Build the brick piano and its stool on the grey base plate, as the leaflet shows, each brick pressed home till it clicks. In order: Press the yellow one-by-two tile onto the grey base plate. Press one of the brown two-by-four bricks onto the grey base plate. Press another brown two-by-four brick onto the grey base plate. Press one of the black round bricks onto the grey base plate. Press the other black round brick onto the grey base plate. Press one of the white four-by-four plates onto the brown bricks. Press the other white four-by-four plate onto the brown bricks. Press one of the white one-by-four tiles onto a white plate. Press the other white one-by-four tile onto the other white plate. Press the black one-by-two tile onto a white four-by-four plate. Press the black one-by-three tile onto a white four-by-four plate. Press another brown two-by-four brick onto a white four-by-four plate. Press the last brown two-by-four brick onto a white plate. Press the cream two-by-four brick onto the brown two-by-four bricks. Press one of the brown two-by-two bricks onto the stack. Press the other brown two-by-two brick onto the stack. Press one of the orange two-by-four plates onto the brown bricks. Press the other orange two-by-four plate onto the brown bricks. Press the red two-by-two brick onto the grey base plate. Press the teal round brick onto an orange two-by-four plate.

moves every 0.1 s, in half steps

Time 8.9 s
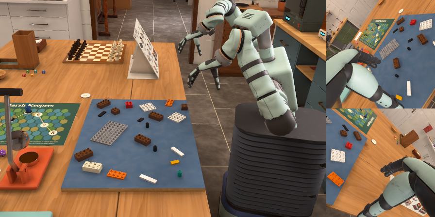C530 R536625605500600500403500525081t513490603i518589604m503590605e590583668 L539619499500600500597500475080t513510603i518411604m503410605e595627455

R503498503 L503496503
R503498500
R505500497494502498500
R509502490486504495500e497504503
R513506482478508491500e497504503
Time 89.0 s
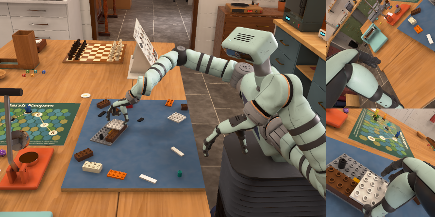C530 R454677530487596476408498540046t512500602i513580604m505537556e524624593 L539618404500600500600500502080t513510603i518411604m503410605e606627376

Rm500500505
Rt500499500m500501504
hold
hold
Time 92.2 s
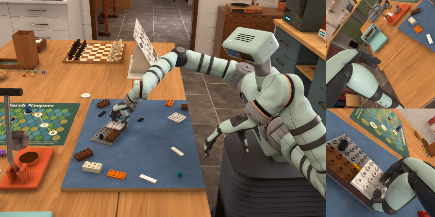C530 R457681532500600500408500540009t514524589i515554590m505537562e521623583 L540618404500600500600500502080t513510603i518411604m503410605e606627376

R500522503t500497502
R501524501t501497502i499504503
R501528501t501497503i499505503
R501530501i499505504
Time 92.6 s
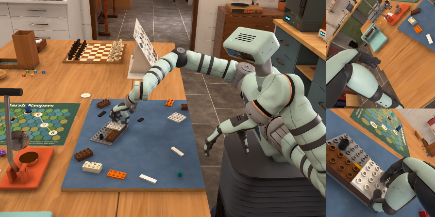C530 R457682532499600500408500540009t514524588i515554589m505537562e521623583 L540618404500600500600500502080t513510603i518411604m503410605e606627376

R500532503
Rt500498502i499502503
R500530503t501501501i500499501m500500499
R500522503t500504501i500497501m500500497
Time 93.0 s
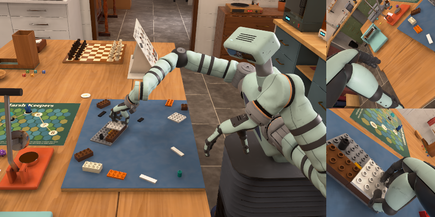C530 R457682532499600499408499540008t514525588i515554588m505537562e521624583 L540618404500600500600500502080t513510603i518411604m503410605e605627376

R500510503t501505500i501496500
R501500501i500496501m500500497
R503490500t501502501m500500497
R506478500t500499501i499501502
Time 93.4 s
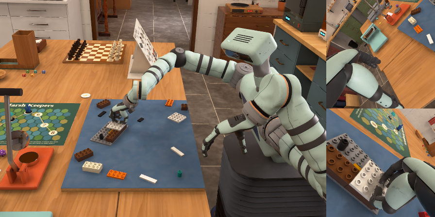C530 R456681532501600500408501540002t515529588i515550589m505537558e521623583 L539619404500600500600500502080t513510603i518411604m503410605e605627376

R507472501t500494503i499506503m500501503
R506480502t499494502
Rm500500505
Ri500501500
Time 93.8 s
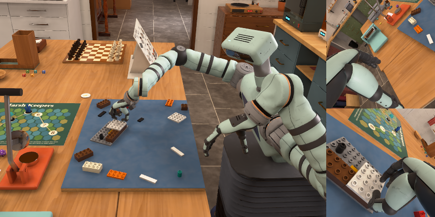C530 R457678532501600500408501540011t514523590i514556592m505537562e522621583 L539618404500600500600500502080t513510603i518411604m503410605e606627376

hold
R501498501
hold
R504488504t500495500i499505500
R507472504500498500500t499490500i498511500 L503496503
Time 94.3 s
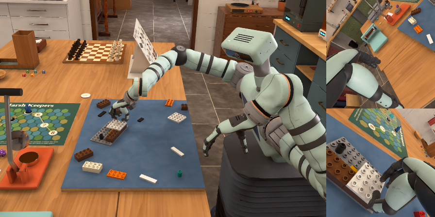C530 R457677532501600500408501540013t514522591i514557591m505537563e522621584 L539618404500600500600500502080t513510603i518411604m503410605e606627376

R517464507499490499500t499487502i498515503
R538464518497478497500t499485508i499517509
R552470525497470497500t500485512i500517513
R560478526496468496500t500485511i500513509
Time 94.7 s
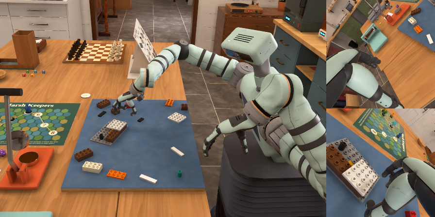C530 R464670535501600499403502526040t513505598i512579601m505537563e526617594 L539618404500600500600500502080t513510603i518411604m503410605e606627376

R560486526495466493500
R558490525494466495500t500495502
R558492525496466496500
R560494526496466496500t500499500
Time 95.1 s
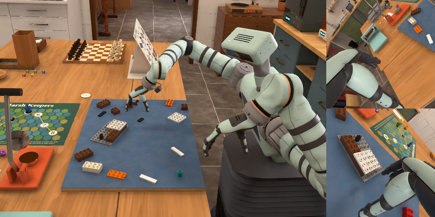C530 R477668540505600496400505500054t513495605i512585605m505537563e533617609 L539618404500600500600500502080t513510603i518411604m503410605e606627376

R561496528494466495500
R561498528494466495500
R558498528493466496500
R557498526493466496500
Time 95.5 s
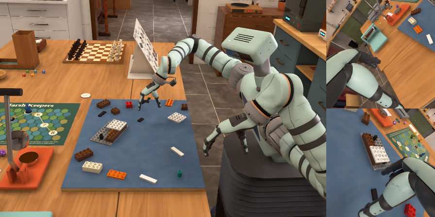C530 R490668546508599493404506474054t513494604i512585605m505537563e544619622 L539618404500600500600500502080t513510603i518411604m503410605e606627376

R558500525493466496500
R560502526494466498500
R560504526494466498500
R560506526493466496500
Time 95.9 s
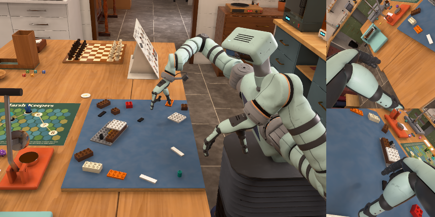C530 R503668551511599491414505450054t513494604i512585605m505537563e556620631 L539618404500600500600500502080t513510603i518411604m503410605e606627376

R560508526491466498500
R558510525491466498500
R557518524491468498500
R552528522491470498500
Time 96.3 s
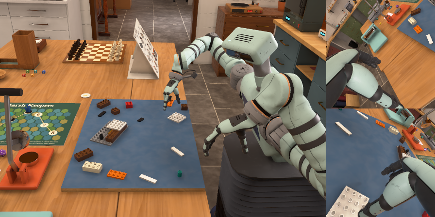C530 R516671556514598488429502430054t513494604i512585605m505537563e569620637 L539618404500600500600500502080t513510603i518411604m503410605e606627376

R541536517494476498500
R520538510
R506530502
hold
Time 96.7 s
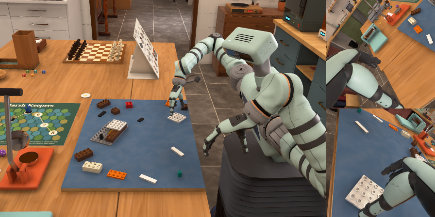C530 R521679558516598487437501422054t513494604i512585605m505537563e572622639 L539618404500600500600500502080t513510603i518411604m503410605e606627376

R501500501
hold
hold
R500514500
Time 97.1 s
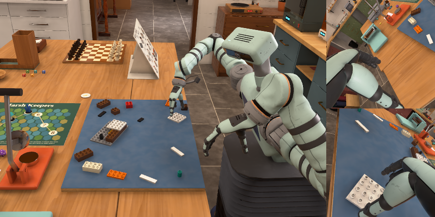C530 R521680559517598488437501422054t513494604i512585605m505537563e572622639 L539618404500600500600500502080t513510603i518411604m503410605e606627376

R500530500
R501530499
R503522500
R503516500
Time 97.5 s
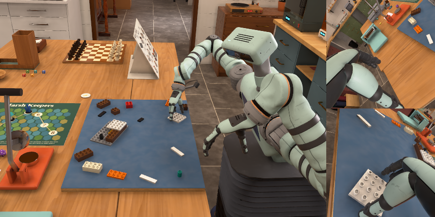C530 R521686558517598487437501423054t513494604i512585605m505537563e570624639 L539618404500600500600500502080t513510603i518411604m503410605e606627376

R501512501
R501506501
hold
Rt499500500
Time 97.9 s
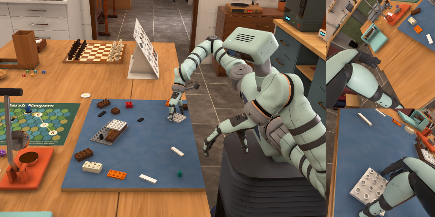C530 R521687558516598487437500422055t513494604i513585605m505537563e570624639 L539618404500600500600500502080t513510603i518411604m503410605e606627376

hold
Rt499503500i500496500
R501508501t499505498i500493497
R501510501i500493496
R503512503t499509496i500491495
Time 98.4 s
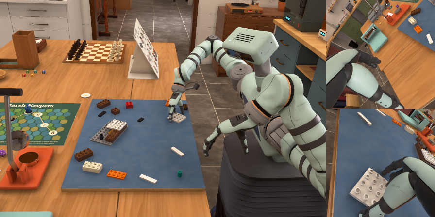C530 R521688558516598488437501422055t513492603i513583602m505537563e569624639 L539618404500600500600500502080t513510603i518411604m503410605e606627376

R503514503t499511495i500492495
R501516501i500493494
Rt499512494i500494494
R498512496t499513493i500495494
